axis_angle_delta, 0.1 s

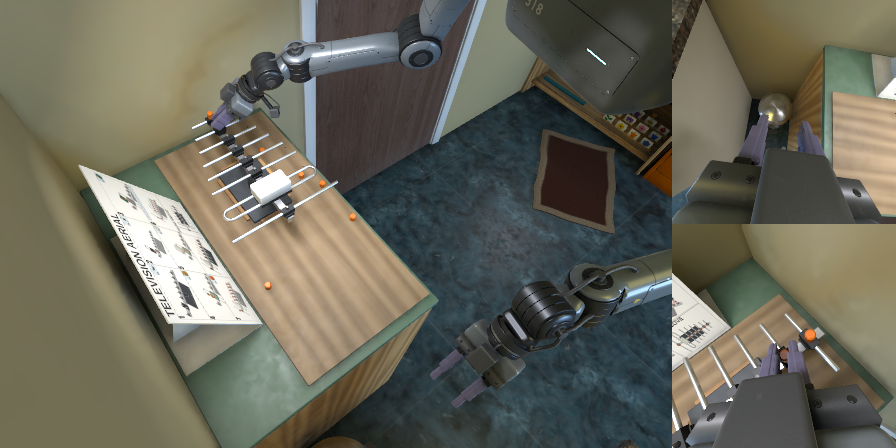R 547 -512 142, 66 -21 -72, -30 -95 0, 15. L 372 317 207, 63 11 -77, 17 -99 0, 44. Base. Camera 642 371 967, -25 -48 -84, -91 42 4

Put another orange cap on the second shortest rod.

right position: -0.1 -0.1 -0.1; rotation: -0.32 0.90 -0.30 0.2; gripper: 3.0
left position: 0.0 0.0 0.0
base: 0.0 0.0 0.0
